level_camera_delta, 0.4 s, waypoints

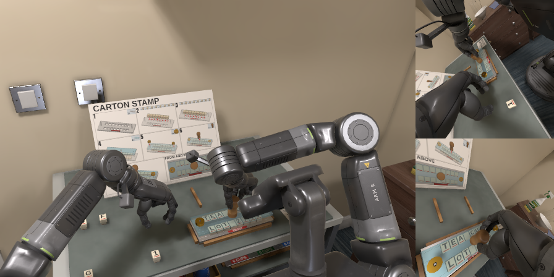R 96 622 694, 0 100 1, 52 -1 86, 27, tips 14 25 124, 24 67 125, 6 67 125, -10 42 56, -22 42 51. L -106 614 600, 0 100 0, -89 0 -45, 33, tips 15 -23 124, 24 -71 126, 7 -71 126, -10 -41 65, -21 -39 59. Base. Camera 723, 2 52 85, 100 -4 0

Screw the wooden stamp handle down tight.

R500500501500542499485t504524493i498488497m500490496r500500500l501500500 L500499499500500500499t500500500i500500500m500500500r500500500l500500500
